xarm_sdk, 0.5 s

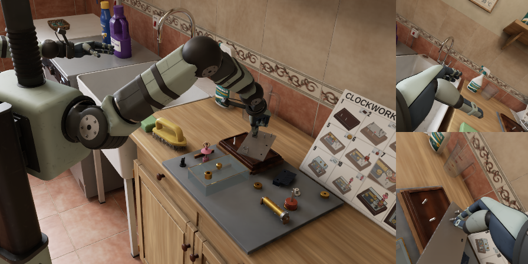R 531 -440 124, -1 1 -100, 100 -9 -1, 0, tips 12 34 104, 15 41 105, 5 38 52, -9 36 47. L 535 200 270, 19 -97 -15, -98 -19 1, 81, tips 13 10 103, 18 -89 104, 3 -89 105, -11 -90 102. Base. Camera -514 -808 761, 75 42 -51, 50 -86 3
right.set_servo_cartesian([531.0, -439.5, 124.4, -179.2, -0.5, 85.1])
right.set_gripper_position(0)
right.move_thumb(12.1, 34.0, 103.7)
right.move_index(14.5, 41.0, 104.8)
right.move_middle(5.1, 38.1, 52.2)
right.move_ring(-8.7, 35.8, 47.1)
left.set_servo_cartesian([535.0, 200.2, 270.4, 177.9, -81.4, -77.0])
left.set_gripper_position(850)
left.move_thumb(12.6, 10.3, 103.3)
left.move_index(17.8, -89.0, 104.3)
left.move_middle(3.3, -89.5, 105.3)
left.move_ring(-10.6, -90.1, 102.1)
base.move(0.0, 0.0, 0.0)

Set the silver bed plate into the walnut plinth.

right.set_servo_cartesian([539.6, -442.1, 127.0, -178.9, 0.2, 65.6])
right.set_gripper_position(2)
right.move_thumb(16.7, 61.3, 88.9)
right.move_index(20.1, 13.8, 87.3)
right.move_middle(5.1, 38.1, 52.1)
right.move_ring(-8.6, 35.0, 47.6)
left.set_servo_cartesian([534.2, 200.9, 270.8, 177.8, -81.4, -76.8])
base.move(0.1, -0.1, 0.0)
